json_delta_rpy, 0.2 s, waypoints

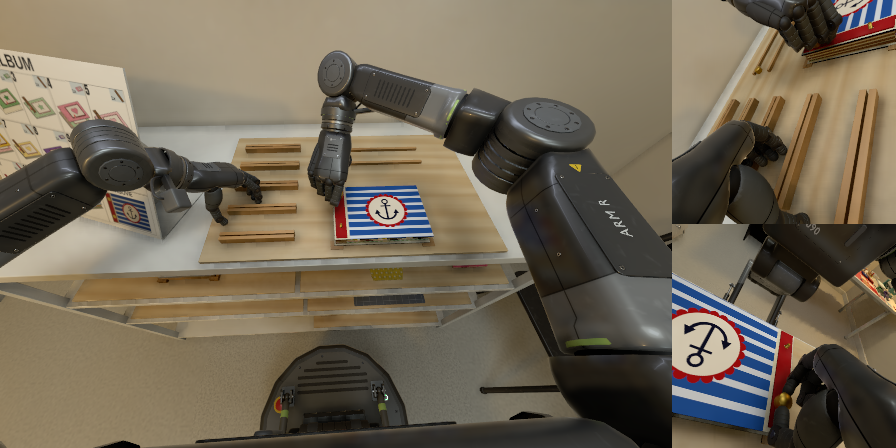R 475 -28 894, 0 0 -100, -97 26 0, 4, tips 17 32 106, 18 60 108, 6 44 70, -10 40 62, -21 39 56. L 460 187 883, 1 0 -100, -70 71 -1, 69, tips 15 -5 124, 21 -89 125, 5 -89 125, -13 -89 122, -27 -92 108. Base. Head -3 47. Camera 141 -3 1270, 57 -4 -82, -5 -100 1

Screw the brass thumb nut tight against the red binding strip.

{"right": {"position": {"x": 0.6, "y": 0.1, "z": -0.2}, "rotation": {"roll": 0.0, "pitch": -0.5, "yaw": -17.9}, "grip": 0.00, "thumb": {"thumb_x": 1.6, "thumb_y": 11.7, "thumb_z": -5.6}, "index": {"index_x": 3.1, "index_y": -14.1, "index_z": -7.1}, "middle": {"middle_x": 0.0, "middle_y": 0.0, "middle_z": -3.0}, "ring": {"ring_x": 0.0, "ring_y": 0.0, "ring_z": -2.8}, "little": {"little_x": 1.0, "little_y": 1.0, "little_z": -1.7}}, "left": {"position": {"x": -0.8, "y": 0.5, "z": -4.9}, "rotation": {"roll": 0.3, "pitch": 0.2, "yaw": 0.0}, "grip": 0.71, "thumb": {"thumb_x": 0.8, "thumb_y": -0.8, "thumb_z": 0.2}, "index": {"index_x": 0.0, "index_y": 0.9, "index_z": 0.0}, "middle": {"middle_x": 0.0, "middle_y": 0.0, "middle_z": 0.3}, "ring": {"ring_x": 0.1, "ring_y": 0.5, "ring_z": 0.0}, "little": {"little_x": -0.1, "little_y": -0.3, "little_z": 0.1}}, "base": {"forward": 0.1, "left": 0.0, "turn_left": 0.0}}
